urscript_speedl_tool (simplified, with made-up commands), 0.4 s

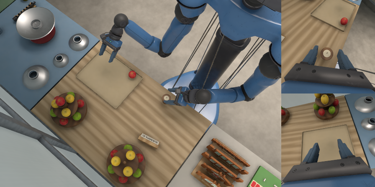R -195 1200 643, -42 74 -53, -79 0 62, 61. L 156 1266 430, -68 70 25, 34 0 94, 64. Base. Camera 1373, 0 94 33, 100 0 0

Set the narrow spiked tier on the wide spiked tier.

right: speedl(in_tool([-0.007, 0.011, -0.006, -0.01, 0.00, 0.01]), a=5)
right: rq_move(89)
left: speedl(in_tool([0.000, 0.000, 0.000, 0.00, 0.00, 0.00]), a=5)
left: rq_move(81)
set_base([0.000, 0.000, 0.000])
